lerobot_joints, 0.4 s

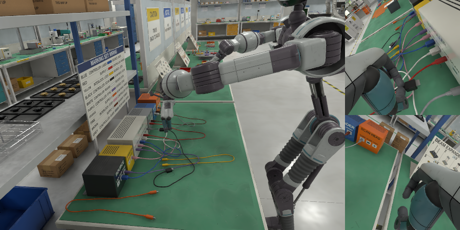R joints 123 102 -115 131 52 -57 50, 496 -494 187, 0 0 -100, 99 -17 0, 10, tips 24 37 133, 26 80 136, 8 54 93. L joints 100 20 -104 81 74 -107 164, 723 106 58, 0 0 -100, 18 -98 0, 0, tips 24 -47 133, 28 -66 135, 9 -56 79. Torso joints 510. Base. Camera 493 1275 675, 15 -90 -40, -99 -14 -5
{"right_j1.pos": 122.6, "right_j2.pos": 102.3, "right_j3.pos": -115.3, "right_j4.pos": 131.4, "right_j5.pos": 52.4, "right_j6.pos": -56.5, "right_j7.pos": 49.8, "right_grip.pos": 9, "right_thumb_x.pos": 24.2, "right_thumb_y.pos": 36.7, "right_thumb_z.pos": 133.4, "right_index_x.pos": 26.0, "right_index_y.pos": 80.3, "right_index_z.pos": 135.5, "right_middle_x.pos": 8.0, "right_middle_y.pos": 54.3, "right_middle_z.pos": 93.0, "left_j1.pos": 100.2, "left_j2.pos": 20.3, "left_j3.pos": -104.5, "left_j4.pos": 81.5, "left_j5.pos": 73.9, "left_j6.pos": -107.1, "left_j7.pos": 163.8, "left_grip.pos": 0, "left_thumb_x.pos": 24.0, "left_thumb_y.pos": -46.7, "left_thumb_z.pos": 133.1, "left_index_x.pos": 27.7, "left_index_y.pos": -65.9, "left_index_z.pos": 135.3, "left_middle_x.pos": 8.8, "left_middle_y.pos": -55.8, "left_middle_z.pos": 79.2, "t1.pos": 510.2, "forward.pos": 0.0, "left.pos": 0.0, "turn_left.pos": 0.0}

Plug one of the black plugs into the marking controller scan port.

{"right_j1.pos": 122.6, "right_j2.pos": 102.3, "right_j3.pos": -115.3, "right_j4.pos": 131.4, "right_j5.pos": 52.5, "right_j6.pos": -56.5, "right_j7.pos": 49.8, "right_grip.pos": 9, "right_thumb_x.pos": 23.9, "right_thumb_y.pos": 36.2, "right_thumb_z.pos": 133.2, "right_index_x.pos": 26.6, "right_index_y.pos": 80.8, "right_index_z.pos": 135.4, "right_middle_x.pos": 8.0, "right_middle_y.pos": 54.4, "right_middle_z.pos": 93.2, "left_j1.pos": 100.0, "left_j2.pos": 20.4, "left_j3.pos": -104.5, "left_j4.pos": 81.4, "left_j5.pos": 73.4, "left_j6.pos": -106.7, "left_j7.pos": 163.6, "left_grip.pos": 0, "left_thumb_x.pos": 25.2, "left_thumb_y.pos": -53.3, "left_thumb_z.pos": 130.2, "left_index_x.pos": 28.7, "left_index_y.pos": -60.6, "left_index_z.pos": 132.5, "left_middle_x.pos": 8.8, "left_middle_y.pos": -55.8, "left_middle_z.pos": 79.1, "t1.pos": 510.2, "forward.pos": -0.1, "left.pos": 0.0, "turn_left.pos": 0.0}
